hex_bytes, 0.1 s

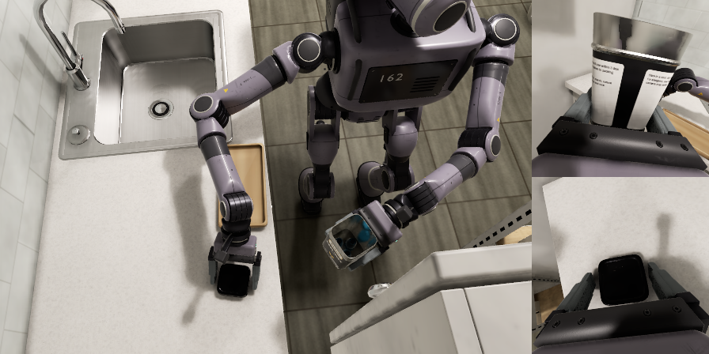R -100 1045 213, -8 78 -62, -99 0 13, 93. L 147 898 250, -85 12 -51, -52 -6 85, 78. Camera 1063, -2 90 43, 100 2 0

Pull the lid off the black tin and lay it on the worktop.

8007F87F080080080000D800800800800800800482
